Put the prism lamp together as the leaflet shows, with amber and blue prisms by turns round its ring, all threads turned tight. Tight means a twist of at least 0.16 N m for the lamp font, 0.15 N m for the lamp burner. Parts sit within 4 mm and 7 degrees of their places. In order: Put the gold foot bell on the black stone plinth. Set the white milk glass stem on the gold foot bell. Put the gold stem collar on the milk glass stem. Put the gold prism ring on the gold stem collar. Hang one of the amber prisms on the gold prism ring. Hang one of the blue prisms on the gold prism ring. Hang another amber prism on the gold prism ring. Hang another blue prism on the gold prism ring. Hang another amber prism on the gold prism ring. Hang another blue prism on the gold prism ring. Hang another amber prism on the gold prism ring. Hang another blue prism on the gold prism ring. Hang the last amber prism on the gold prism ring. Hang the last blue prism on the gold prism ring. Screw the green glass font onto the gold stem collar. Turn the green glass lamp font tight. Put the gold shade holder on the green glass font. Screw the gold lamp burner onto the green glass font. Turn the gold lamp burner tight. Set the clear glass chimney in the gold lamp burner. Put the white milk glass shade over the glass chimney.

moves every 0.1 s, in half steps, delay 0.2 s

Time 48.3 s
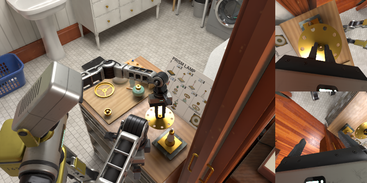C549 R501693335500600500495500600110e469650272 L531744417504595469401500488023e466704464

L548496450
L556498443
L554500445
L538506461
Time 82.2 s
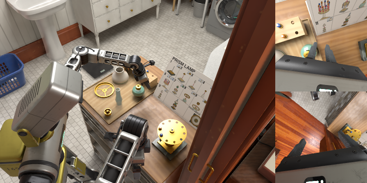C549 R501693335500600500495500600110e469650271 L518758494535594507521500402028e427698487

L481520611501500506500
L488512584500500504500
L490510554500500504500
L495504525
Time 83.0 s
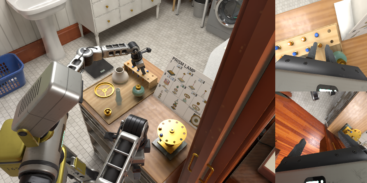C549 R501693335500600500495500600110e469650271 L513762520530595506521500402028e433700485

L500508500
L498518502
L498526502
L500528500
L502520500
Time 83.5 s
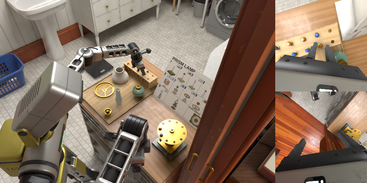C549 R501693335500600500495500600110e469650272 L513766521530595506521500402028e433701485

L500510500500500500481
L500502500
hold
hold
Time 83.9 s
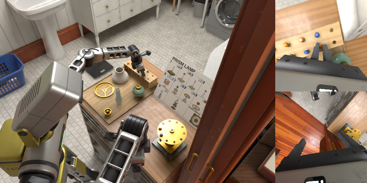C549 R501693335500600500495500600110e469650272 L513768520530595506521500402013e434701485

L500498500
L500484500500500500490
L500464500
L500430498
L501404494
L507404461500504500500
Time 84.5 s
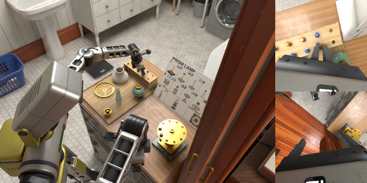C549 R501693335500600500495500600110e469650272 L513761520530595507521500402013e432699485

L517420423500508500500
L522440397500510500500
L525454384500510500500
L526464378498510502500
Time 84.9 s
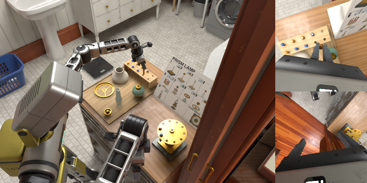C549 R501693335500600500495500600110e469650272 L515744510531595506518500402013e429696486

Re500500500 L527468374498512500500e524488495
L527470374498512500500
L525472374500512500500
L527476374500512500500
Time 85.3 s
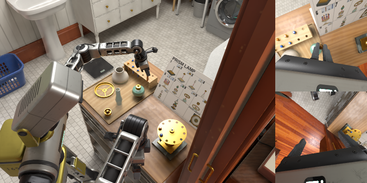C549 R501693335500600500495500600110e469650272 L521736480531595503509500400013e433694485

L527478374498512500500
L527480374498512500500
L527482372500512500500e567488468
L527486372500512500500e570484462
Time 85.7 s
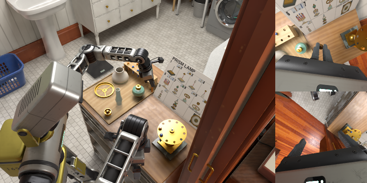C549 R501693335500600500495500600110e469650272 L526731454531595500500500400013e444692481

L527488372500512500500e571486455
L527494374498512500500e571488449
L527496372498512500500
L527502372500512500500
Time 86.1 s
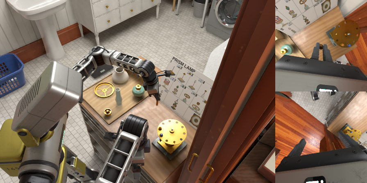C549 R501693335500600500495500600110e469650271 L531728430531595498493500400013e459689471

L525508374500512500500
L524520382500510500500
L522526395500510498500
L517524423500508498500
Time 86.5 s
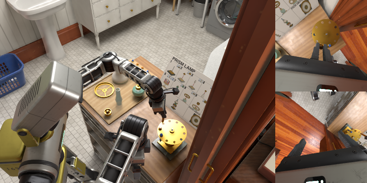C549 R501693335500600500495500600110e469650271 L537730403530595495484500401013e474689456

L509520455
L504512481
L501504494
hold
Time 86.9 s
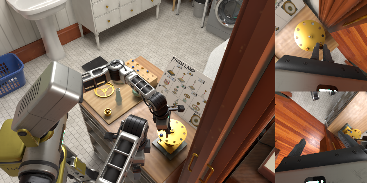C549 R501693335500600500495500600110e469650271 L539734388530595494480501402013e479690448

hold
hold
L500506500
L502518500
L502538500
